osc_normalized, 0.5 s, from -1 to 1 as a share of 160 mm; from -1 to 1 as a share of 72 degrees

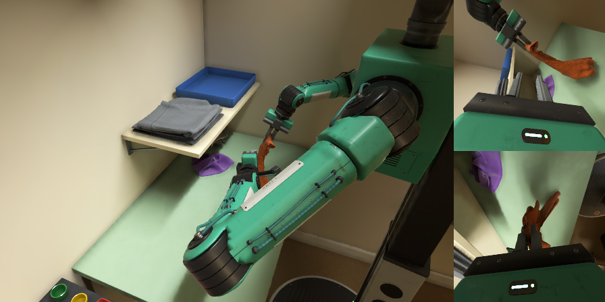R 457 -140 300, 29 27 -92, -92 -19 -34, 7. L 431 36 330, 33 -93 -18, -21 12 -97, 30. Base. Camera 63 836 953, 43 -71 -56, -85 -53 2

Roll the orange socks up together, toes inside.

[0.000, 0.000, 0.000, 0.000, 0.000, 0.000, 0.90, -0.004, -0.147, -0.053, -0.191, 0.586, 0.113, 0.45, 0.000, 0.000, 0.000]
